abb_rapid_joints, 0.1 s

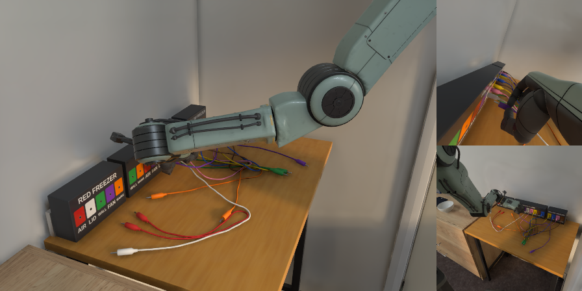R joints -32 28 53 -58 -99 125, 641 103 52, 31 -35 -89, -1 -93 36, 0, tips 23 43 128, 25 66 131, 8 55 75, -14 52 68. Torso joints 721. Camera 131 798 494, 44 -80 -41, -88 -48 0
MoveAbsJ [-31.9,28.2,52.9,-58.2,-99.1,125.0], vmax, fine, tool0;
g_MoveTo 0.0;
Set_thumb [23.4,42.8,128.4];
Set_index [25.4,66.4,130.8];
Set_middle [8.0,54.6,75.4];
Set_ring [-13.5,51.5,67.5];
Set_torso [720.7];

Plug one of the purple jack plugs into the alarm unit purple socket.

MoveAbsJ [-31.7,29.2,51.4,-57.8,-98.6,125.1], vmax, fine, tool0;
Set_thumb [24.0,52.8,123.4];
Set_index [26.8,56.9,125.1];
Set_middle [8.0,54.2,75.8];
Set_ring [-13.5,51.6,67.5];
